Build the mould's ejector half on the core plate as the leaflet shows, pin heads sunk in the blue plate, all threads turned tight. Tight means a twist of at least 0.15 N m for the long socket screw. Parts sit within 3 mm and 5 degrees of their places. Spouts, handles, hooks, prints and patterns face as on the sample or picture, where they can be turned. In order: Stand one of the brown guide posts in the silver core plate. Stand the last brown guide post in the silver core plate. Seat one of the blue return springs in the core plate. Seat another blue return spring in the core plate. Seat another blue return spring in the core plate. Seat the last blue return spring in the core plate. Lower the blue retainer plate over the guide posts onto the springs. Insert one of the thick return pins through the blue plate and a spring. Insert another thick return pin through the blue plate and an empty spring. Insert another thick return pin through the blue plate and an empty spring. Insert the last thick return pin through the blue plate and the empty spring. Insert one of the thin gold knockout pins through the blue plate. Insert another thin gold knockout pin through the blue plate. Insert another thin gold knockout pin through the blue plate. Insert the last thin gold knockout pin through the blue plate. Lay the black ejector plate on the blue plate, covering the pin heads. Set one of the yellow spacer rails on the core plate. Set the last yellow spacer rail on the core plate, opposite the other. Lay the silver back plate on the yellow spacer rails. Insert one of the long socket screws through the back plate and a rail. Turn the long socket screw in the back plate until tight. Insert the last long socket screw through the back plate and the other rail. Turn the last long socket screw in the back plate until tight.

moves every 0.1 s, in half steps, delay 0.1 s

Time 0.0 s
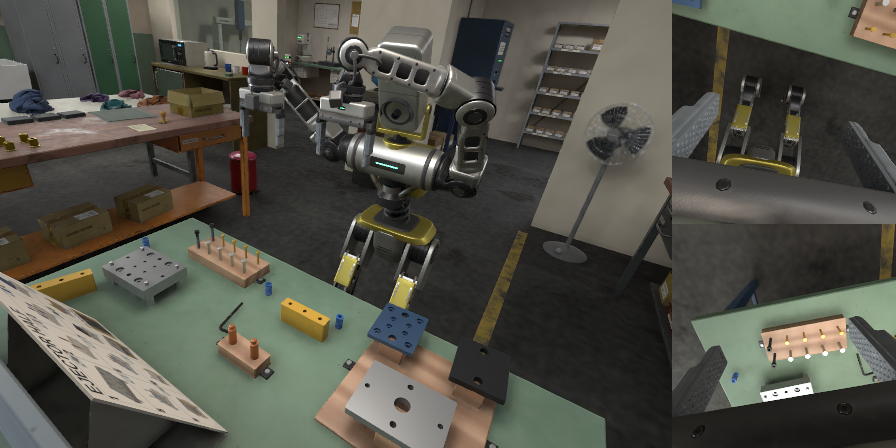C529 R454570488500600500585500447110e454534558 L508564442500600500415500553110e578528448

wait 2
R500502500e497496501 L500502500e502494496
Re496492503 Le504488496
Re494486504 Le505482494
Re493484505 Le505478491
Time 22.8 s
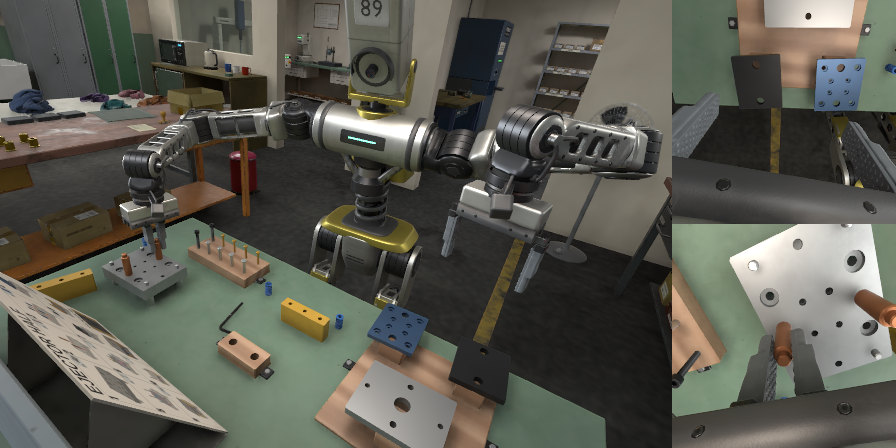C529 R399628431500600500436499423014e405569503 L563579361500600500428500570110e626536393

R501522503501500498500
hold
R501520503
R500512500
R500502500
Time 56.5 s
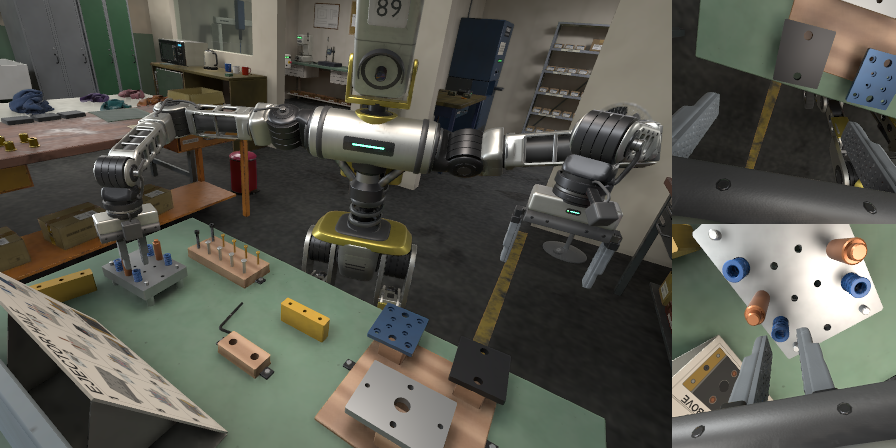C529 R398621411500600499577501564024e398558483 L590579363500600500412500548110e643535412

R525512522
R513510513
hold
hold
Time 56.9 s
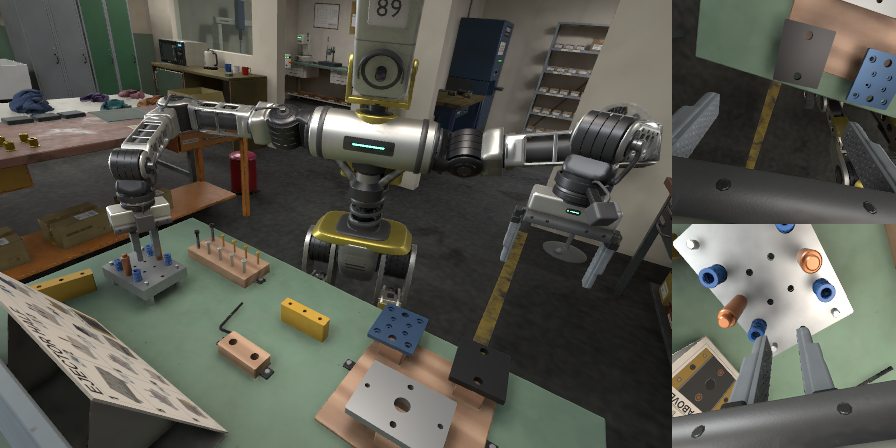C529 R402622414500600499577501564024e399557486 L590579363500600500412500548110e643535412

hold
B498500502
B494500510
R500500500 B489500522
R503500499 B483499534
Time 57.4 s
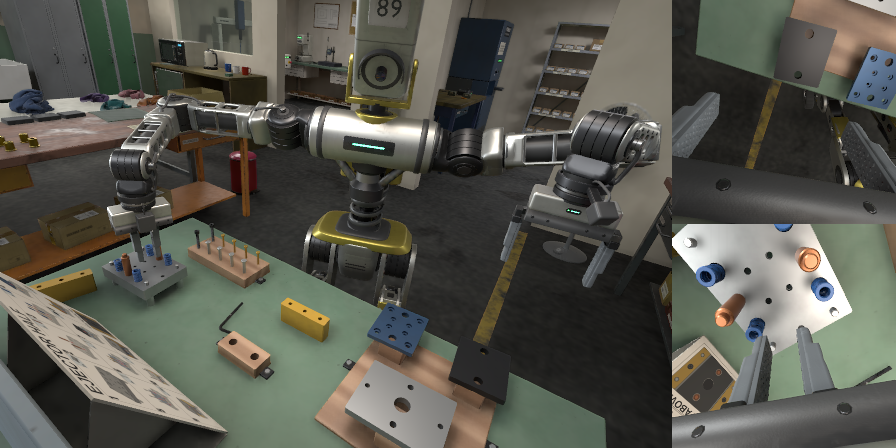C529 R404622413500600500576500565024e399557484 L593579366500600500411500546110e645535417

L504500502 B477499545
B472499554
R500498500 B468498563
B464498569
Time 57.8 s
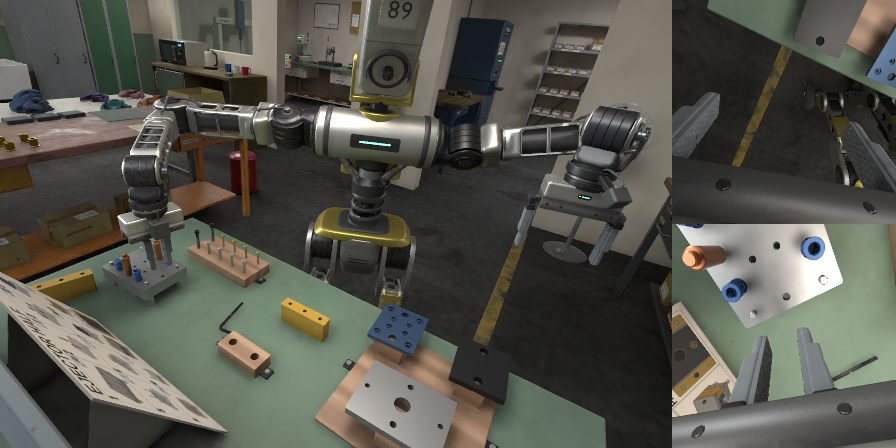C529 R415622406500600500566500575024e400557475 L609579386500600500406500534110e654536447

R501500498500498500500 L499498502 B461497575
B460497578
L501500503 B459497580
B460497579
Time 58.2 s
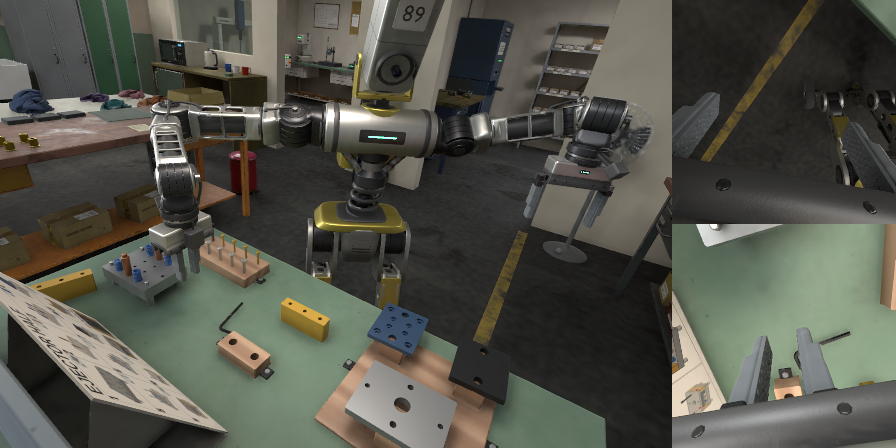C529 R435622399500600500547500589024e405557462 L628579423500600500401500512110e659536493

B461497578
B462497574
B465498568
B469498561
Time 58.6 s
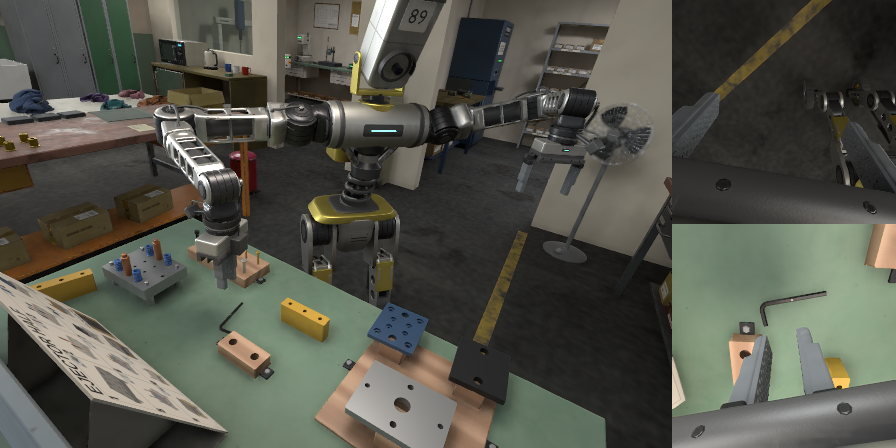C529 R456622396500600500525500597024e413557451 L639579463500600500401500489110e653536537

R498500499 L499500497 B473499553
R498502499 B478499543
L499500497 B484500532
B490500521
